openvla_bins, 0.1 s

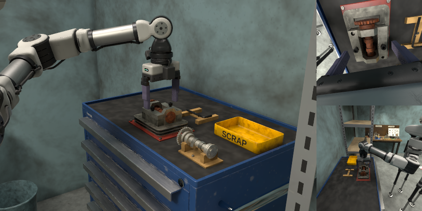R 10 -14 993, 1 95 32, 77 -21 61, 103. Base. Camera 1357, -1 -95 -32

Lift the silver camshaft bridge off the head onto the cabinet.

128 133 129 127 133 130 240 128 128 128
